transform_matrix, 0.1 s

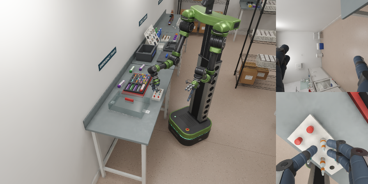R 564 -13 75, 0 0 -100, 12 -99 0, 18, tips 0 -18 146, 12 17 146, -12 17 146. L 528 431 317, 86 40 -33, -31 -11 -94, 126, tips 0 75 145, 12 -74 147, -12 -74 147. Base. Camera 1481 1421 1364, -35 -71 -61, -89 45 -2
right matrix: 0.992 0.123 -0.001 0.564 0.123 -0.992 -0.003 -0.013 -0.002 0.003 -1.000 0.075; gripper: 0.018; thumb: 0.000 -0.018 0.146; index: 0.012 0.017 0.146; middle: -0.012 0.017 0.146
left matrix: 0.411 -0.309 0.858 0.528 -0.911 -0.112 0.397 0.431 -0.027 -0.945 -0.327 0.317; gripper: 0.126; thumb: 0.000 0.075 0.145; index: 0.012 -0.074 0.147; middle: -0.012 -0.074 0.147
base: 0.000 0.000 0.000

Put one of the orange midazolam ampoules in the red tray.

right matrix: 0.992 0.123 0.001 0.565 0.123 -0.992 -0.002 -0.014 0.001 0.003 -1.000 0.049; index: 0.012 0.018 0.147; middle: -0.012 0.017 0.147
left matrix: 0.411 -0.308 0.858 0.528 -0.911 -0.111 0.397 0.431 -0.027 -0.945 -0.327 0.317
